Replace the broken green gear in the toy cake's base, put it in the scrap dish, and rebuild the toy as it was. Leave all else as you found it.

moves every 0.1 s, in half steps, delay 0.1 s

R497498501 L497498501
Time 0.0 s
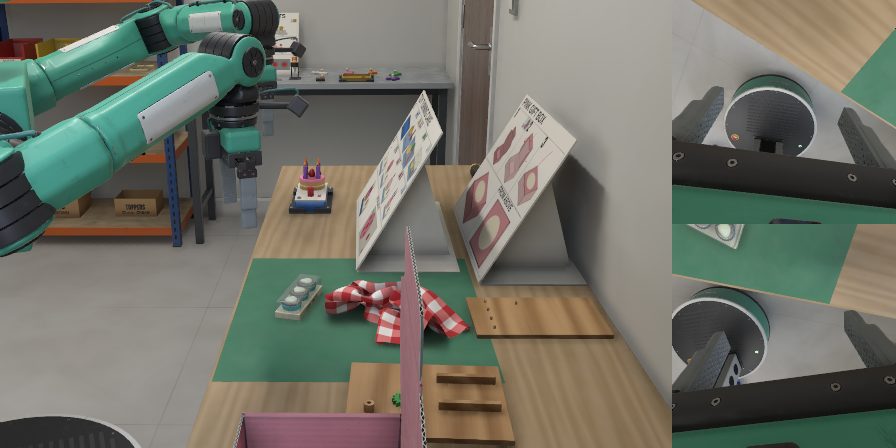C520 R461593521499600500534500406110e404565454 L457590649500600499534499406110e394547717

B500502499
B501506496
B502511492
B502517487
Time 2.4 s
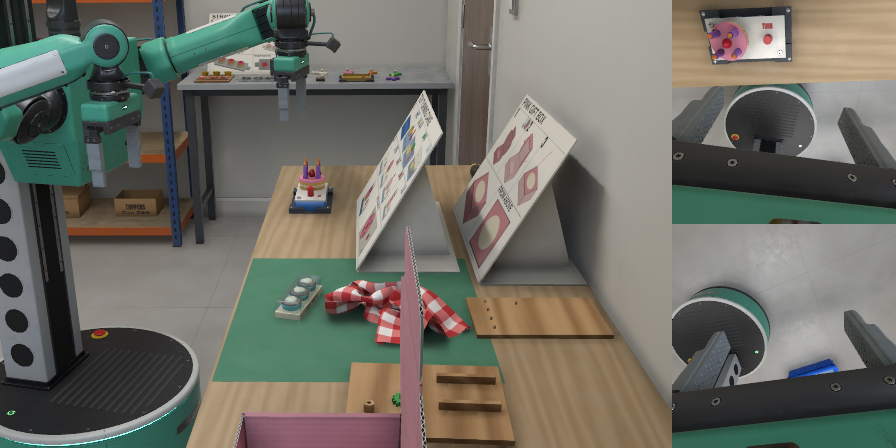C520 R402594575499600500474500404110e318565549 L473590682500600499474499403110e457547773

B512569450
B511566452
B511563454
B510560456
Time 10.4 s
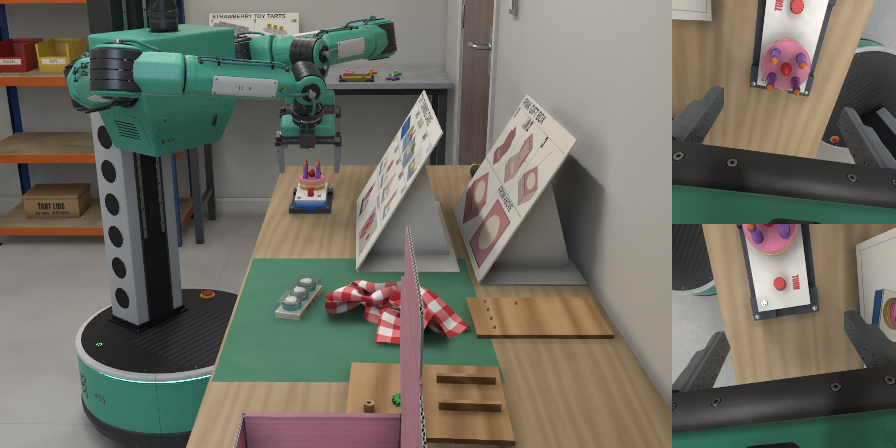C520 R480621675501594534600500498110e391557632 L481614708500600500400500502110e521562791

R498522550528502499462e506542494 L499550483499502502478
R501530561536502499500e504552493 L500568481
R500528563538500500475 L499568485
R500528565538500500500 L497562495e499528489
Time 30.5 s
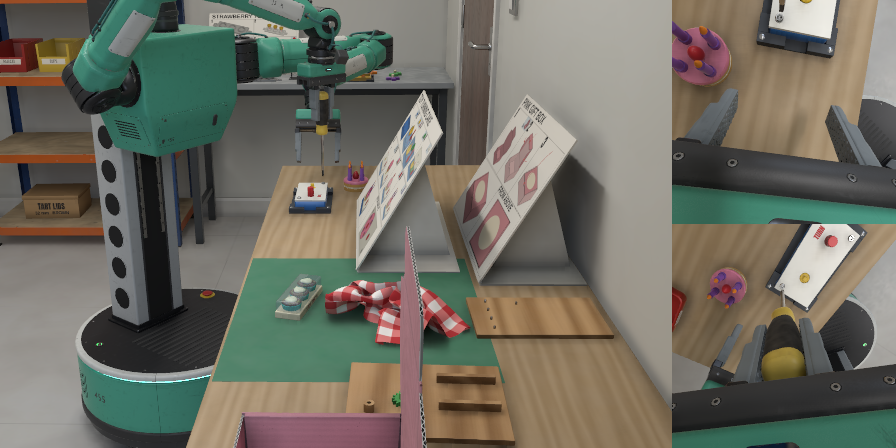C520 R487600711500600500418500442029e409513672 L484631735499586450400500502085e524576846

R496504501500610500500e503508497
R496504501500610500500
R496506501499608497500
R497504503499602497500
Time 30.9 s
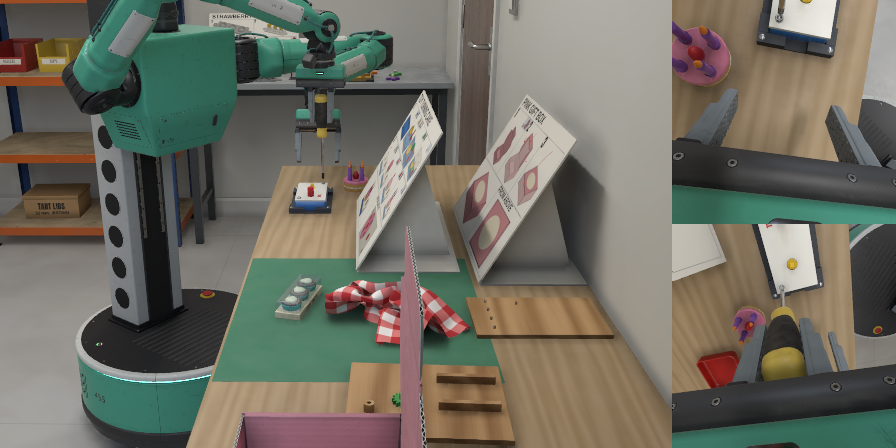C520 R487601711499600500402499520029e409513673 L484631735499586450400500502085e524576846

R497500501498564499500
R498498499500524500500
hold
hold
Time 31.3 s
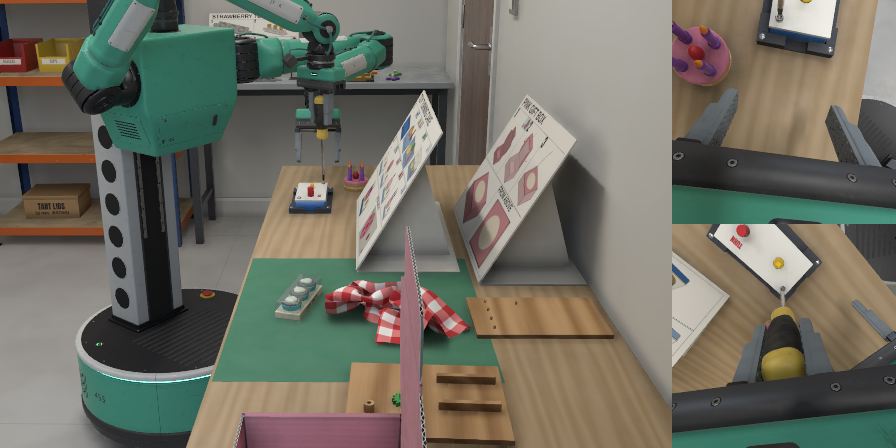C520 R487602712500600500423500564029e408509679 L484631735499586450400500502085e524576846

R496500499
R496502501
R496508499
R496514499
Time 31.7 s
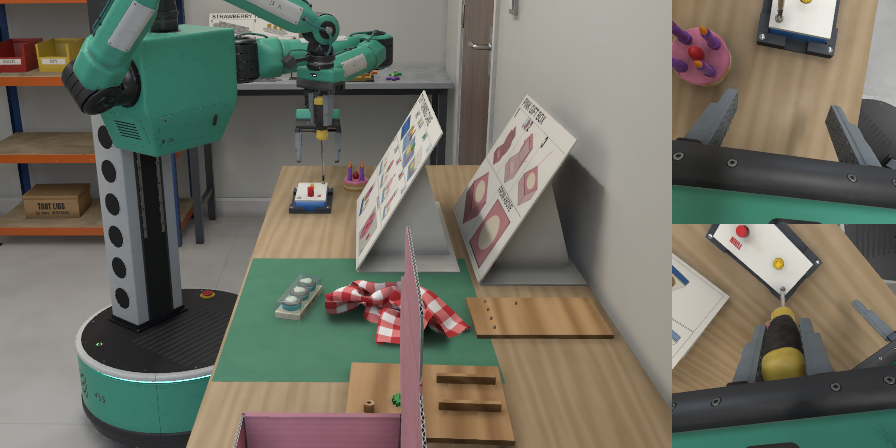C520 R487602711500600500423500564029e408509678 L484631735499586450400500502085e524576846

hold
hold
R498508499
hold
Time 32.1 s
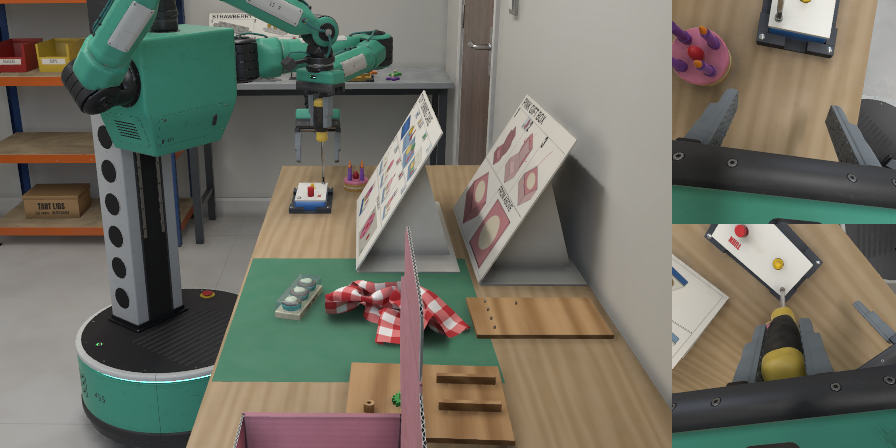C520 R487603711501600500423500564029e408509678 L484631735499586450400500502085e524576846

R496508499500494500500
R496508499500456500500e508516484
R497508497500416500500e509530465
R497508497499398502500e511542455
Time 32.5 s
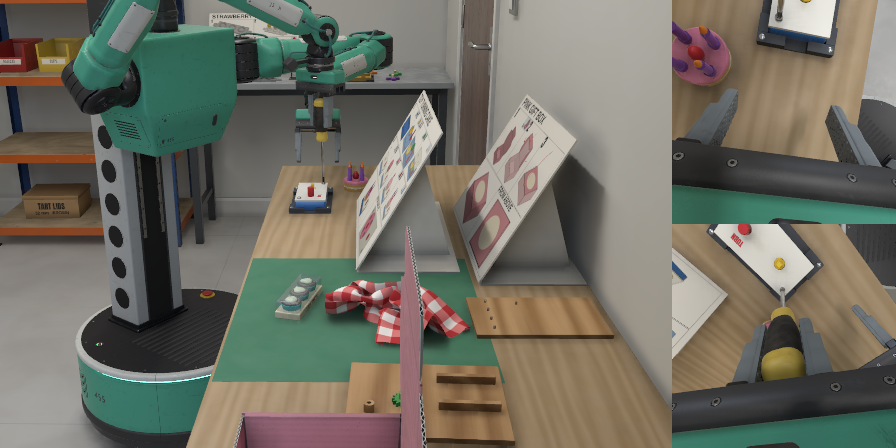C520 R487603711501600500411501546029e409512675 L484631735499586450400500502085e524576846

R497508495501394503500e511546453
R499506496501394503500e512546458
R499506497501394503500
R499506497502392501500e511546466
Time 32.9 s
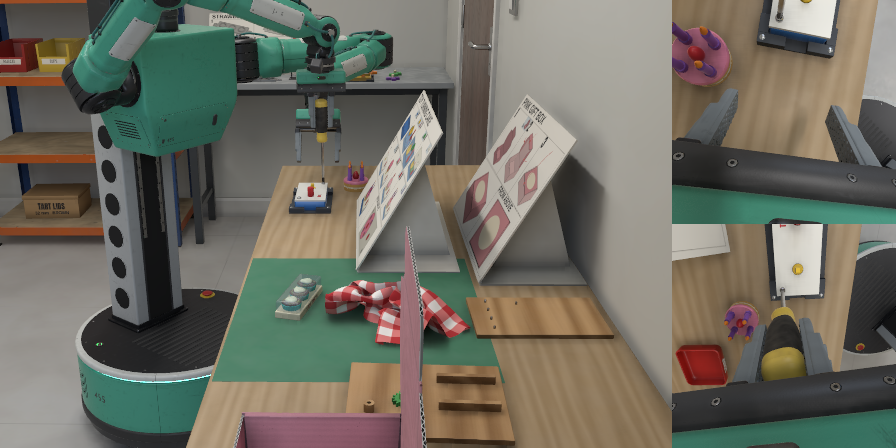C520 R487604711500600500402500480029e410518668 L484631735499586450400500502085e524576846

R499506497502392501500
R498506499501392503500e513544473
R498506499499394502500
R498506499501394503500e514542477
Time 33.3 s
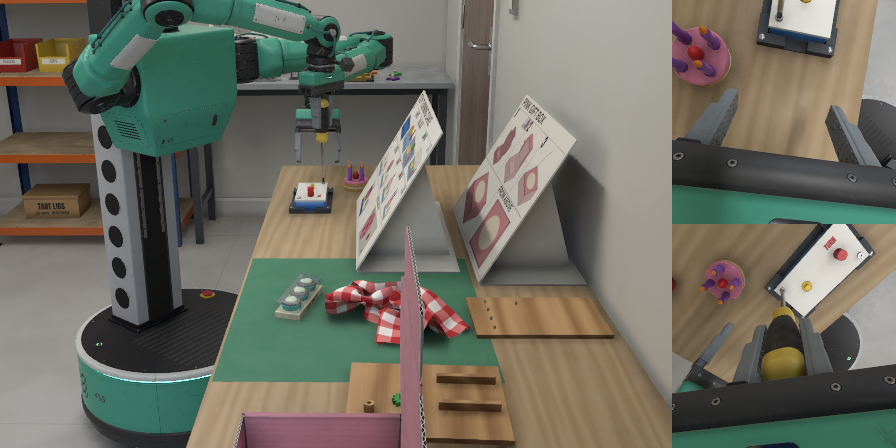C520 R488604710501600500445500416029e411526661 L484631735499586450400500502085e524576846

R498504499501392503500
R498504499499394502500e513540485
R498506499499394502500
R498504499499394502500e514536490
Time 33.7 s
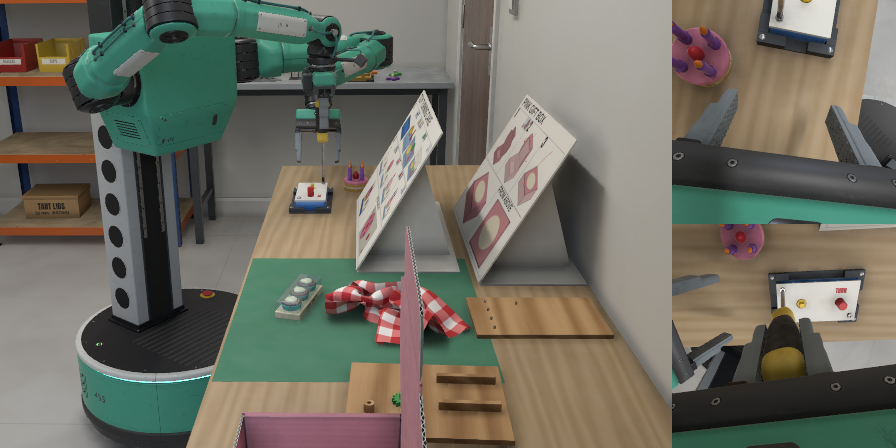C520 R488604711501600500520500402029e413534657 L484631735499586450400500502085e524576846

R498504499499394502500
R497504501499394502500e513534492
R497504501499394502500e512528496
R497504501497392501500
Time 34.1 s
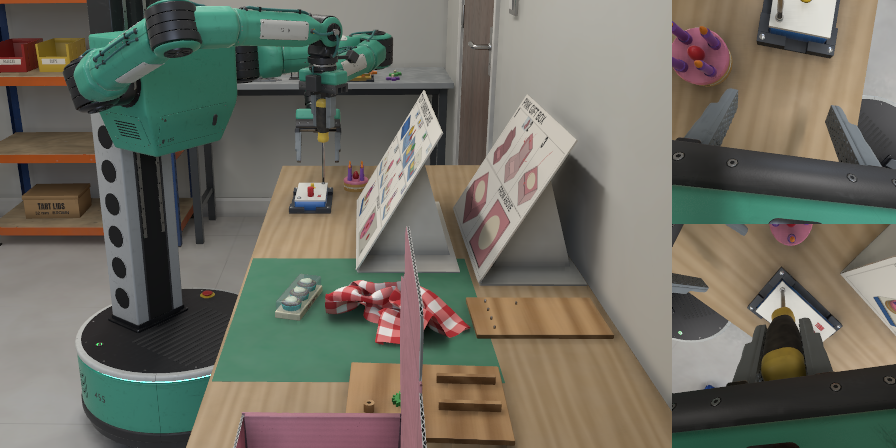C520 R488604711501600501583500445029e415541654 L484631735499586450400500502085e524576846

R496504501497392501500e510530495
R496504501500392500500
R496504501500394500500e506526494
R496504501500394500500
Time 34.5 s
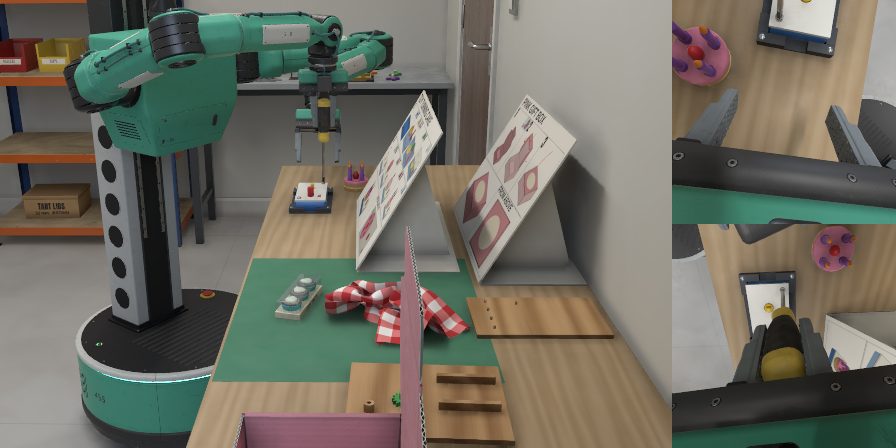C520 R488604712500600500598500520029e416546653 L484631735499586450400500502085e524576846

R496502501500402500500e506522496
R496494499500440500500
R498486499500488500500
R498486499498544499500
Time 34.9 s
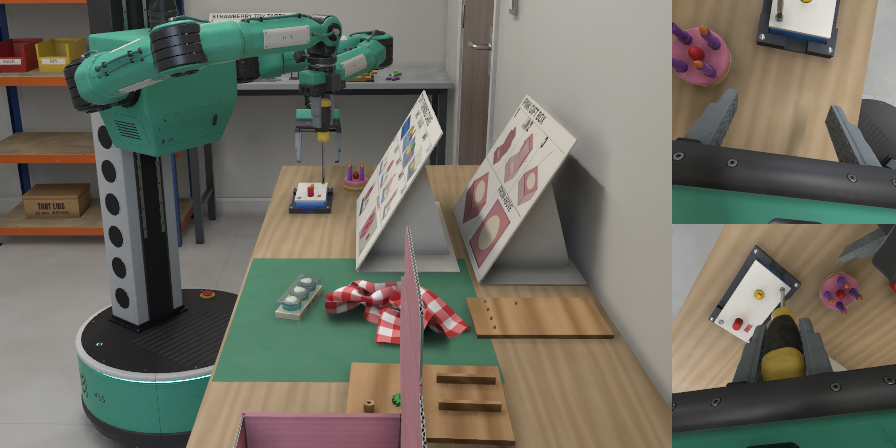C520 R488604712500600500566500575029e417550652 L484631735499586450400500502085e524576846

R498492499498584499500e497478508
R499496497500600500500e496476507
R501496498501604498500
R499498497499604497500e497478508
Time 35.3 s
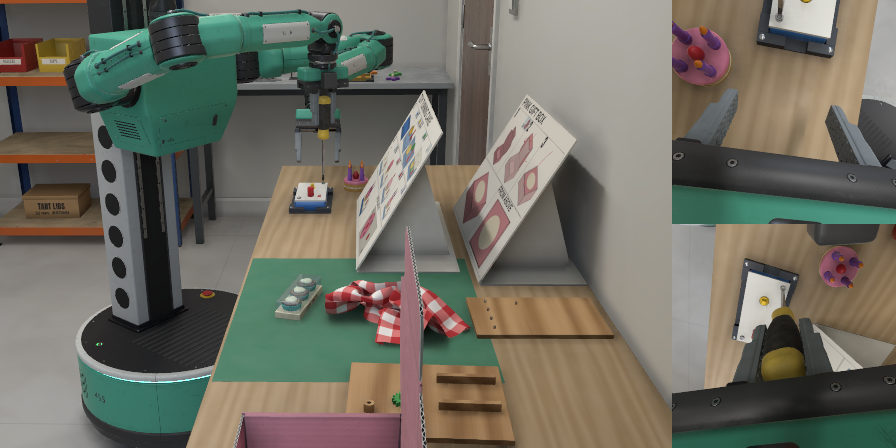C520 R488602712500600500594500533029e416545653 L484631735499586450400500502085e524576846

R497498497498604499500
R497498497500604500500e495474509
R497498497501604498500
R497496497501604498500e494474511
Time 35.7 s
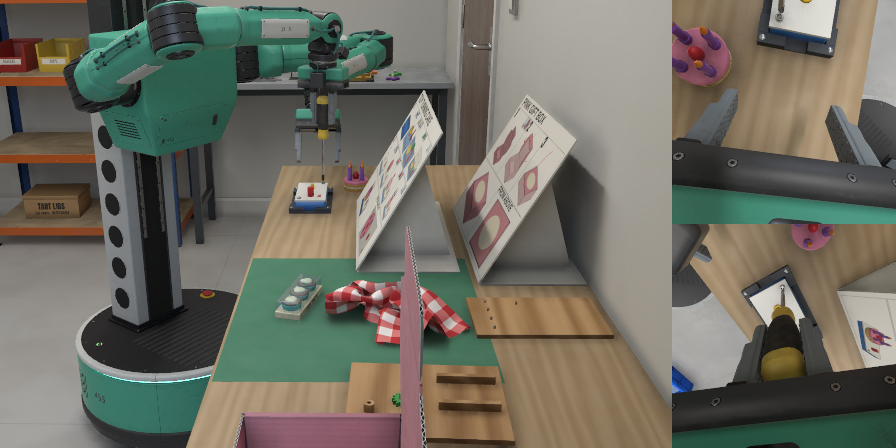C520 R488602711500600500591500457029e415540655 L484631735499586450400500502085e524576846

R495498496500604500500
R497498497500606500500e495472515
R496498499500604500500
R494496498500604500500e492468516
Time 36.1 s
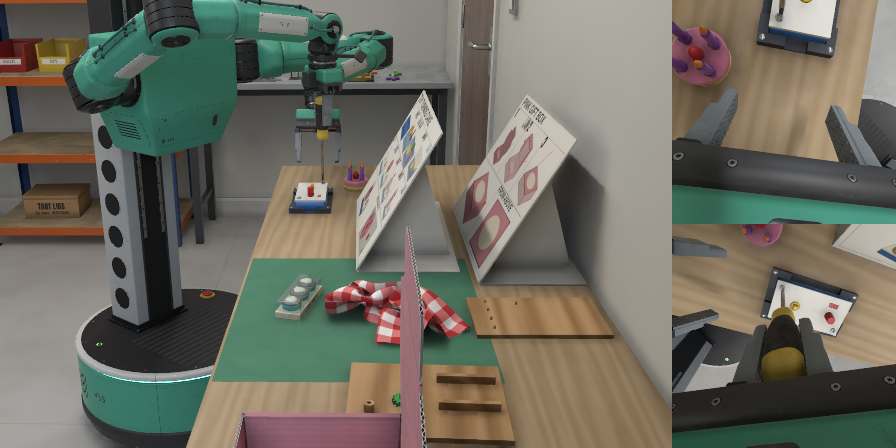C520 R488602710500600500534500406029e413534657 L484631735499586450400500502085e524576846

R492498497499606497500
R494498500499606497500
R494498500500604500500e495470522
R496496501500604500500
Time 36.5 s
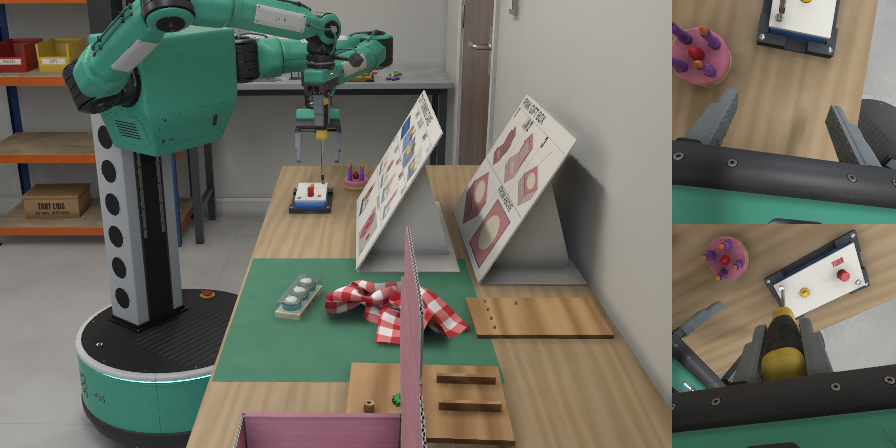C520 R487602710500600500458500409029e411527661 L484631735499586450400500502085e524576846

R496498501499604497500e494464530
R496498501499604497500
R495496503501604498500e495466534
R495498503500606500500
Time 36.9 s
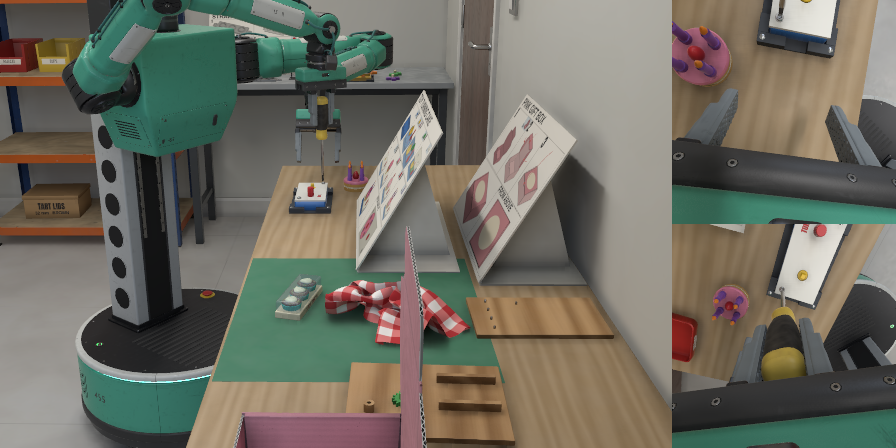C520 R487602711500600500407500464029e410519667 L484631735499586450400500502085e524576846

R495498503500604500500e499476527
R497498501499604497500e500484519
R497498501499598497500
R497498501500560500500
